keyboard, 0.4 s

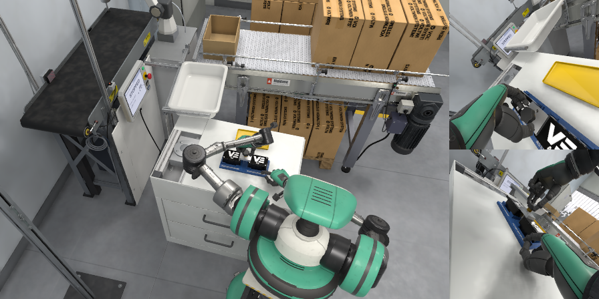R 240 1434 964, -16 94 29, -46 -33 82, 0, tips 32 78 95, 29 110 121, 5 40 64, -10 37 58, -22 37 54. L 115 1333 1077, 1 100 0, 81 -1 -59, 38, tips 15 -20 124, 23 -73 125, 7 -74 125, -10 -40 66, -21 -39 60. Base. Camera 1433, 1 77 63, 100 -1 0

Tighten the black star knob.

L> q8 x25 thumb 2 -16 -5 index -1 6 -2 middle -1 5 -2 ring 0 0 -2 little 0 0 -3
